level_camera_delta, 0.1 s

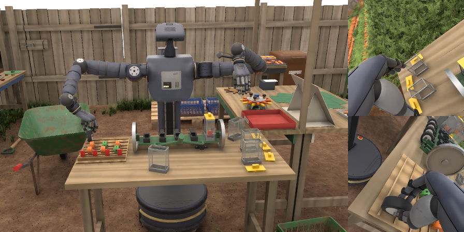R -485 683 1719, 0 100 0, 100 0 7, 16, tips 15 29 124, 25 59 126, 6 61 125, -9 41 57, -21 40 52. L 332 435 1667, 1 100 0, -7 0 100, 96, tips 15 12 123, 21 -106 124, 4 -106 125, -13 -107 122, -28 -104 102. Base. Camera 750, 0 33 94, 100 1 0

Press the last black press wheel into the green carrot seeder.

R504478500500500500485t502523492i497487495m500489495r499500499l500500500 L500500500 B500500500
